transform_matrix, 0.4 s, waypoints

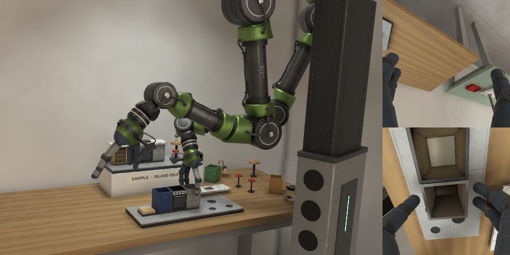R 380 101 95, 1 -2 -100, 94 -34 2, 76, tips 0 -47 145, 12 46 147, -12 46 147. L 263 541 273, 40 7 -91, -17 98 0, 126, tips 0 75 145, 12 -74 147, -12 -74 147. Base. Camera -629 1223 580, 66 -73 -17, -73 -68 4
right matrix: 0.344 0.939 0.009 0.380 0.939 -0.344 -0.019 0.101 -0.015 0.015 -1.000 0.095; gripper: 0.076; thumb: 0.000 -0.047 0.145; index: 0.012 0.046 0.147; middle: -0.012 0.046 0.147
left matrix: -0.899 -0.174 0.403 0.263 -0.158 0.985 0.071 0.541 -0.409 0.000 -0.912 0.273; gripper: 0.126; thumb: 0.000 0.075 0.145; index: 0.012 -0.074 0.147; middle: -0.012 -0.074 0.147
base: 0.000 0.000 0.000

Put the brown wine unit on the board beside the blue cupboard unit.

right matrix: 0.490 0.872 -0.007 0.374 0.871 -0.490 -0.033 0.070 -0.032 0.010 -0.999 0.129; gripper: 0.086; thumb: 0.000 -0.053 0.145; index: 0.012 0.051 0.147; middle: -0.012 0.051 0.147
left matrix: -0.899 -0.174 0.402 0.263 -0.159 0.985 0.071 0.541 -0.409 0.000 -0.913 0.273
